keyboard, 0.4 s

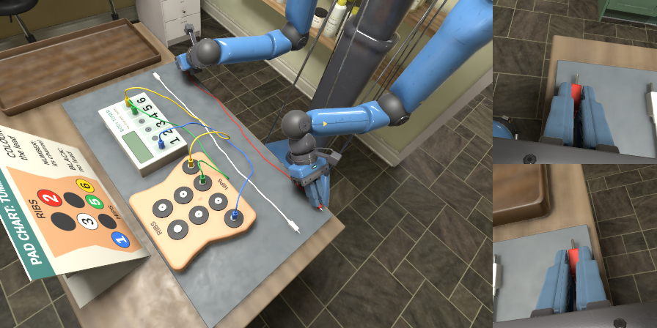R -159 649 829, -48 67 57, 77 1 63, 11. L 280 649 310, 41 69 -59, -81 -2 -58, 11. Base. Camera 686, 11 84 53, 99 -12 0

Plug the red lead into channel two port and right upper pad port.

R> d8 r51 s27 k14 e5 j4 x11 L> a25 r51 w10 q5 j14 x11
